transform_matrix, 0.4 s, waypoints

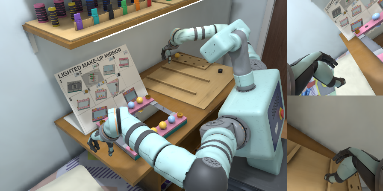R 642 -359 102, 0 0 -100, 87 -50 -1, 44, tips 13 11 104, 18 67 106, 3 68 105. L 467 426 137, 0 -1 -100, -100 -8 0, 42, tips 12 -12 104, 18 -66 105, 3 -67 105. Base. Camera 10 830 754, 47 -68 -56, -84 -54 -5
right matrix: 0.498 0.867 -0.004 0.642 0.867 -0.498 0.004 -0.359 0.002 -0.005 -1.000 0.102; gripper: 0.044; thumb: 0.013 0.011 0.104; index: 0.018 0.067 0.106; middle: 0.003 0.068 0.105
left matrix: 0.081 -0.997 -0.004 0.467 -0.997 -0.081 -0.006 0.426 0.005 0.005 -1.000 0.137; gripper: 0.042; thumb: 0.012 -0.012 0.104; index: 0.018 -0.066 0.105; middle: 0.003 -0.067 0.105
base: 0.000 0.000 0.000

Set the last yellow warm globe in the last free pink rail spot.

right matrix: 0.499 0.867 -0.001 0.661 0.867 -0.499 0.000 -0.506 -0.001 -0.001 -1.000 0.102; middle: 0.003 0.067 0.105
left matrix: 0.081 -0.997 -0.005 0.467 -0.997 -0.081 -0.005 0.426 0.005 0.006 -1.000 0.137; thumb: 0.012 -0.013 0.105
